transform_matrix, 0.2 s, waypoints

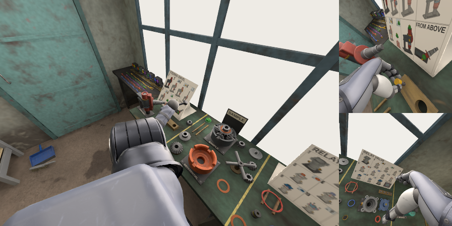R 500 -166 473, 0 0 -100, 100 0 0, 96, tips 15 -12 123, 21 106 124, 4 106 125, -13 107 122, -28 104 102. L 310 665 74, 0 0 -100, 3 -100 0, 9, tips 15 -33 124, 24 -57 125, 5 -57 125, -10 -40 61, -21 -40 55. Base. Head 68 43. Camera 81 77 695, 28 68 -68, 93 -38 0
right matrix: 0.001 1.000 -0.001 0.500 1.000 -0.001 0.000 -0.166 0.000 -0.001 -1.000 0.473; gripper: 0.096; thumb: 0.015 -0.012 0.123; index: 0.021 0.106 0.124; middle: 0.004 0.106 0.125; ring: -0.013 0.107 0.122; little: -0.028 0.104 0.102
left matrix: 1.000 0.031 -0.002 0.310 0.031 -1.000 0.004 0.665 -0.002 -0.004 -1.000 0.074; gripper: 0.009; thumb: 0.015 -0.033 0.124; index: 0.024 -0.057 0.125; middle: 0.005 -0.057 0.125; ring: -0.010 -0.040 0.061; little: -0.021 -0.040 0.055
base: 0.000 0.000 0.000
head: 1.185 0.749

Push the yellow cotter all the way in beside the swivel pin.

right matrix: 0.001 1.000 0.000 0.500 1.000 -0.001 0.000 -0.166 0.000 0.000 -1.000 0.473
left matrix: 1.000 0.031 0.002 0.311 0.031 -1.000 0.003 0.665 0.002 -0.003 -1.000 0.092; gripper: 0.000; thumb: 0.017 -0.053 0.117; index: 0.022 -0.046 0.121; middle: 0.005 -0.048 0.121; ring: -0.010 -0.041 0.058; little: -0.021 -0.040 0.054
